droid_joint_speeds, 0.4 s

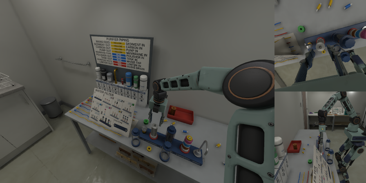R joints -3 36 40 96 -26 58 51, 472 270 197, 1 1 -100, 1 -100 -1, 57. Torso joints 385. Base. Camera 0 174 741, 75 37 -55, 44 -90 0

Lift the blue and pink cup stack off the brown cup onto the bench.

[0.51, -0.30, 0.14, 0.22, 0.16, 0.06, -0.39, 0.55, -0.001, 0.000, 0.000, 0.000]
